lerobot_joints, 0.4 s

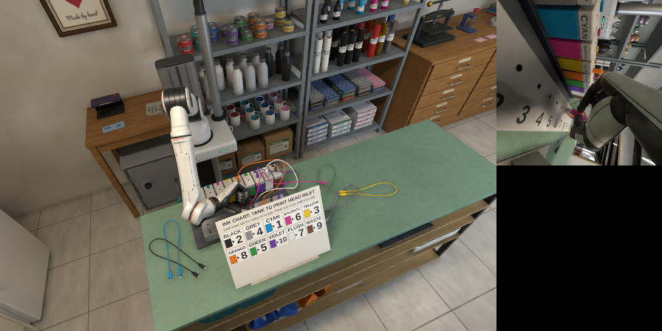R joints 12 44 95 14 109 110, 571 121 954, 30 78 -54, -93 36 0, 0, tips 25 53 154, 26 79 156, 9 64 89, -14 61 79, -31 59 72. Torso joints 584. Base. Camera 1258 -79 1960, -66 19 -73, 35 93 -7
{"j1.pos": 11.8, "j2.pos": 44.3, "j3.pos": 94.8, "j4.pos": 14.5, "j5.pos": 108.7, "j6.pos": 109.7, "grip.pos": 0, "thumb_x.pos": 25.3, "thumb_y.pos": 52.8, "thumb_z.pos": 154.0, "index_x.pos": 25.9, "index_y.pos": 79.1, "index_z.pos": 156.4, "middle_x.pos": 9.1, "middle_y.pos": 63.7, "middle_z.pos": 88.6, "ring_x.pos": -14.3, "ring_y.pos": 60.9, "ring_z.pos": 79.1, "little_x.pos": -31.1, "little_y.pos": 59.2, "little_z.pos": 71.8, "t1.pos": 584.4, "forward.pos": 0.0, "left.pos": 0.0, "turn_left.pos": 0.0}

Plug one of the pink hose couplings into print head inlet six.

{"j1.pos": 11.9, "j2.pos": 45.9, "j3.pos": 94.7, "j4.pos": 15.4, "j5.pos": 107.2, "j6.pos": 108.9, "grip.pos": 0, "thumb_x.pos": 29.8, "thumb_y.pos": 75.9, "thumb_z.pos": 140.6, "index_x.pos": 30.2, "index_y.pos": 59.1, "index_z.pos": 144.9, "middle_x.pos": 9.1, "middle_y.pos": 63.7, "middle_z.pos": 88.6, "ring_x.pos": -14.8, "ring_y.pos": 60.7, "ring_z.pos": 79.5, "little_x.pos": -30.4, "little_y.pos": 58.9, "little_z.pos": 72.6, "t1.pos": 584.4, "forward.pos": 0.0, "left.pos": 0.0, "turn_left.pos": 0.0}
